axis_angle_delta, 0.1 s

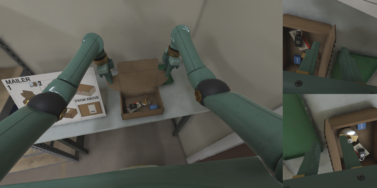R 592 -194 207, 0 15 -99, -100 -6 0, 34. L 573 113 204, 0 -13 -99, 100 7 -1, 35. Base. Camera 103 -7 693, 58 -6 -81, -10 -100 0

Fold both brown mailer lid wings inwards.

right position: 0.0 0.2 -1.7; rotation: 0.11 -0.99 0.01 0.3
left position: 0.1 -0.2 -1.6; rotation: -0.21 -0.95 0.23 0.3
base: 0.0 0.0 0.0
